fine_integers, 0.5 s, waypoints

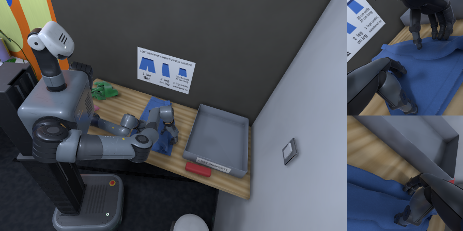R 534 143 33, -35 15 -92, 85 -36 -38, 62, tips 17 7 124, 27 86 125, 6 86 125, -16 86 121. L 378 167 23, 0 2 -100, -63 -78 -1, 79, tips 16 2 124, 28 -93 124, 6 -94 124, -17 -94 121. Base. Camera 379 -615 954, 16 71 -69, 99 -9 14
53369,14313,3254,-23353,-15443,3073,6248,1674,714,12366,2711,8593,12518,560,8631,12467,-1611,8627,12101,37766,16697,2334,-29478,10444,115,7892,1585,189,12381,2783,-9329,12449,560,-9378,12424,-1686,-9449,12095,0,0,0

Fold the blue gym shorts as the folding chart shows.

53361,14333,3218,-23333,-15421,3106,6262,1695,762,12368,2711,8595,12419,560,8651,12471,-1640,8640,12103,38084,17559,4458,-28124,13694,44,4370,1686,-1755,12378,2643,-7660,12454,560,-7708,12432,-1561,-7774,12098,-1,0,0
